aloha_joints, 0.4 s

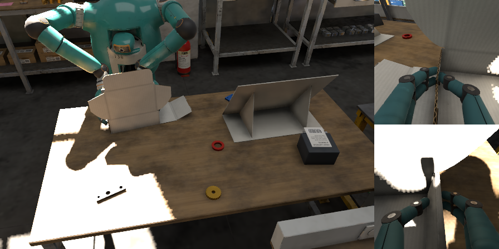R joints 112 45 -121 117 -153 60 31, 542 -104 44, 75 6 -66, 12 -99 4, 20, tips 0 -22 142, 12 15 146, -12 17 147. L joints 106 34 -119 123 -155 97 54, 492 114 52, 87 19 -45, 21 -98 0, 0, tips 0 9 145, 12 -4 146, -12 -5 147. Torso joints 470. Base. Camera 1594 70 902, -74 13 -66, 17 99 0
[1.847, 0.587, -2.079, 2.152, -2.704, 1.695, 0.934, 0.00, 0.000, 0.009, 0.145, 0.012, -0.004, 0.146, -0.012, -0.005, 0.147, 1.949, 0.790, -2.112, 2.043, -2.672, 1.050, 0.540, 0.16, 0.000, -0.022, 0.142, 0.012, 0.015, 0.146, -0.012, 0.017, 0.147, 0.470, 0.000, 0.000, 0.000]

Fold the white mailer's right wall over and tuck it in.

[1.830, 0.556, -2.103, 2.122, -2.727, 1.730, 0.943, 0.00, 0.000, -0.012, 0.133, 0.012, 0.013, 0.137, -0.012, 0.013, 0.137, 1.942, 0.794, -2.107, 2.024, -2.675, 1.029, 0.535, 0.16, 0.000, -0.026, 0.145, 0.012, 0.012, 0.146, -0.012, 0.013, 0.147, 0.469, 0.000, 0.000, 0.000]
